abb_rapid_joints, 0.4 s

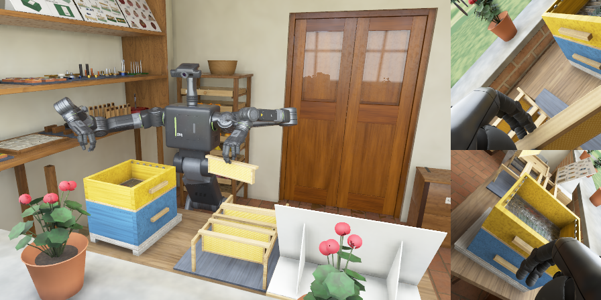R joints 75 52 -42 74 105 -105 -57, 477 -328 361, 0 0 -100, 9 100 0, 27, tips 15 25 124, 24 68 126, 6 68 126, -10 40 66, -21 39 60. L joints 34 100 -20 124 95 -59 15, 370 363 349, 5 -1 -100, -95 30 -5, 16, tips 14 -30 124, 23 -61 125, 7 -61 125, -10 -43 56, -22 -42 51. Torso joints 382. Base. Camera 1663 798 785, -91 -32 -27, -34 94 1
T_ROB_R: MoveAbsJ [75.4,51.5,-41.7,74.0,104.7,-105.1,-57.3], vmax, fine, tool0;
T_ROB_R: g_MoveTo 27.3;
T_ROB_R: Set_thumb [15.0,25.5,124.5];
T_ROB_R: Set_index [24.2,67.7,125.8];
T_ROB_R: Set_middle [6.0,67.8,125.6];
T_ROB_R: Set_ring [-10.0,40.0,66.0];
T_ROB_R: Set_little [-21.0,38.8,59.8];
T_ROB_L: MoveAbsJ [34.2,99.8,-19.7,124.3,95.0,-59.0,15.4], vmax, fine, tool0;
T_ROB_L: g_MoveTo 16.2;
T_ROB_L: Set_thumb [14.3,-29.8,124.1];
T_ROB_L: Set_index [23.4,-61.0,125.4];
T_ROB_L: Set_middle [6.6,-61.0,125.0];
T_ROB_L: Set_ring [-10.2,-43.3,55.7];
T_ROB_L: Set_little [-22.0,-41.9,50.8];
Set_torso [382.0];
Set_base [0.0,0.0,0.0];

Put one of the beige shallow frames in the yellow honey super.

T_ROB_R: MoveAbsJ [75.6,51.5,-41.6,73.9,104.8,-105.3,-57.3], vmax, fine, tool0;
T_ROB_R: Set_thumb [14.9,25.3,124.5];
T_ROB_R: Set_index [24.3,67.7,125.8];
T_ROB_R: Set_middle [6.0,67.8,125.5];
T_ROB_R: Set_ring [-10.1,40.1,65.5];
T_ROB_R: Set_little [-20.6,38.7,59.8];
T_ROB_L: MoveAbsJ [54.5,70.6,-18.7,120.8,87.2,-89.5,15.9], vmax, fine, tool0;
T_ROB_L: g_MoveTo 1.3;
T_ROB_L: Set_thumb [17.8,-56.7,113.7];
T_ROB_L: Set_index [21.7,-46.7,120.3];
T_ROB_L: Set_middle [5.2,-47.6,119.2];
T_ROB_L: Set_ring [-10.3,-43.6,55.5];
T_ROB_L: Set_little [-21.4,-41.5,51.2];
Set_torso [380.4];
Set_base [-0.1,0.0,0.0];
